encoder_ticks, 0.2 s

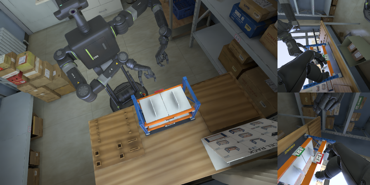R joints 83 -1 -87 106 22 -82 13, 439 167 253, 80 -20 -57, 24 97 -1, 48, tips 15 3 125, 15 90 126, 6 43 74, -10 40 66, -22 39 59. L joints 87 110 -106 127 133 -28 -127, 339 364 173, 77 0 -64, 0 100 0, 24, tips 15 -27 125, 24 -66 125, 6 -66 125, -10 -40 66, -22 -39 59. Torso joints 366. Base. Camera 899 -2 1069, -47 8 -88, 51 84 -19
2989,2033,1053,3253,2298,1117,2196,48,15,3,125,15,90,126,6,43,74,-10,40,66,-22,39,59,3033,3297,847,3491,3557,1724,602,24,15,-27,125,24,-66,125,6,-66,125,-10,-40,66,-22,-39,59,366,0,0,2048

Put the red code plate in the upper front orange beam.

2987,2077,1060,3386,2301,1029,2224,49,15,3,125,15,90,126,6,43,74,-10,40,66,-22,39,59,3034,3298,848,3491,3557,1723,602,24,15,-27,125,24,-67,125,6,-67,125,-10,-40,66,-21,-39,60,366,0,0,2048
